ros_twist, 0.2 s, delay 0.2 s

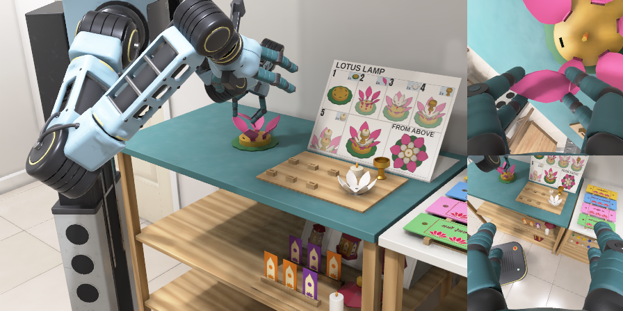R 345 -274 459, 25 78 -57, 96 -27 5, 112, tips 19 -66 131, 19 66 131, -19 66 131, -19 -66 131. L 236 525 114, -40 -16 -90, 91 3 -41, 46, tips 19 31 131, 19 -31 131, -19 -31 131, -19 31 131. Base. Camera 436 -1296 739, -12 92 -38, 99 11 -6

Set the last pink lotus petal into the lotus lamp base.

right_twist: {linear: {x: 0.001, y: 0.003, z: 0.000}, angular: {x: 0.00, y: 0.00, z: 0.00}}
right_gripper: {position: 0.112}
right_thumb: {thumb_x: 0.000, thumb_y: 0.000, thumb_z: 0.000}
right_index: {index_x: 0.000, index_y: 0.000, index_z: 0.000}
right_middle: {middle_x: 0.000, middle_y: 0.000, middle_z: 0.000}
right_ring: {ring_x: 0.000, ring_y: 0.000, ring_z: 0.000}
left_twist: {linear: {x: -0.016, y: 0.020, z: -0.073}, angular: {x: 0.04, y: 0.25, z: 0.19}}
left_gripper: {position: 0.031}
left_thumb: {thumb_x: 0.000, thumb_y: 0.000, thumb_z: 0.000}
left_index: {index_x: 0.000, index_y: 0.000, index_z: 0.000}
left_middle: {middle_x: 0.000, middle_y: 0.000, middle_z: 0.000}
left_ring: {ring_x: 0.000, ring_y: 0.000, ring_z: 0.000}
cmd_vel: {linear: {x: 0.000, y: 0.000}, angular: {z: 0.00}}
